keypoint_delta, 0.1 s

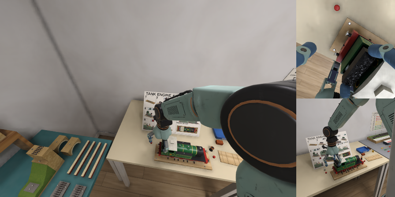R 71 583 325, -1 100 -1, 99 0 -16, 84, tips 0 -56 146, 41 22 147, -42 23 147. Base. Camera 716, 0 63 78, 100 0 0

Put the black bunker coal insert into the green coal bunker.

R499505501518502496488500500i493499499m507499499
